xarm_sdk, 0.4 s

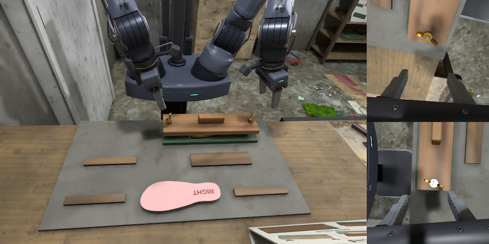R 357 -85 163, -3 29 -96, 99 12 0, 70. L 363 277 165, -3 28 -96, -99 -12 0, 70. Base. Camera 900 -87 578, -72 11 -69, 10 99 6
right.set_servo_cartesian([357.0, -84.9, 162.9, -180.0, -16.7, 96.6])
right.set_gripper_position(539)
left.set_servo_cartesian([363.0, 277.1, 164.7, -179.8, 16.2, -83.2])
left.set_gripper_position(539)
base.move(0.0, 0.0, 0.0)

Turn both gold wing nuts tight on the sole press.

right.set_servo_cartesian([349.7, -106.9, 199.0, -179.8, -29.5, 90.2])
left.set_servo_cartesian([355.2, 306.3, 200.9, -180.1, 29.3, -89.6])
base.move(0.0, 0.1, 0.0)
